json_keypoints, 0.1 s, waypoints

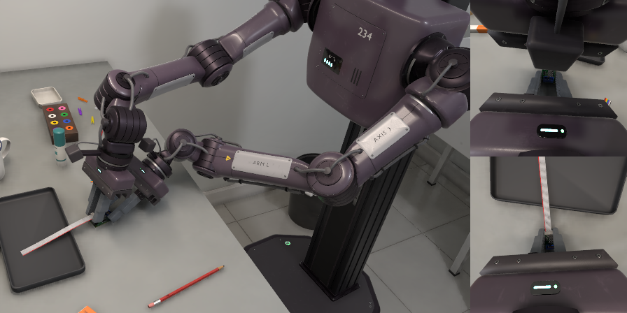R 687 -66 28, 32 4 -95, 14 -99 1, 16. L 654 -72 16, 86 15 -48, 17 -98 0, 29. Camera 951 664 763, -52 -62 -59, -82 55 14
{"right": {"points": [648.9, -70.8, 141.5, 684.6, -48.2, 27.8, 689.6, -83.8, 28.0]}, "left": {"points": [550.7, -89.9, 73.5, 658.6, -95.8, 15.9, 650.1, -47.7, 15.8]}}

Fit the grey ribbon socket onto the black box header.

{"right": {"points": [651.4, -69.8, 137.7, 686.0, -49.1, 23.8, 691.0, -77.9, 23.8]}, "left": {"points": [551.4, -91.3, 73.0, 658.8, -94.1, 15.4, 651.4, -52.3, 15.2]}}
